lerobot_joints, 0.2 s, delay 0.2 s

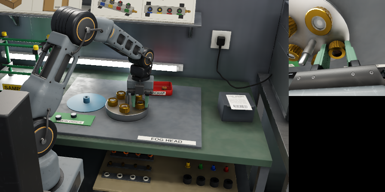R joints 31 29 97 0 53 145, 470 -245 65, 0 -1 -100, 8 -100 1, 37. Torso joints 454. Base. Camera -670 -404 698, 88 11 -47, 14 -99 3
{"j1.pos": 30.8, "j2.pos": 29.2, "j3.pos": 97.3, "j4.pos": -0.2, "j5.pos": 53.2, "j6.pos": 144.6, "grip.pos": 39, "t1.pos": 454.1, "forward.pos": 0.0, "left.pos": 0.0, "turn_left.pos": 0.0}

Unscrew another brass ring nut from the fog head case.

{"j1.pos": 30.7, "j2.pos": 29.2, "j3.pos": 97.4, "j4.pos": -0.4, "j5.pos": 53.1, "j6.pos": 90.6, "grip.pos": 28, "t1.pos": 454.1, "forward.pos": 0.0, "left.pos": 0.0, "turn_left.pos": 0.0}
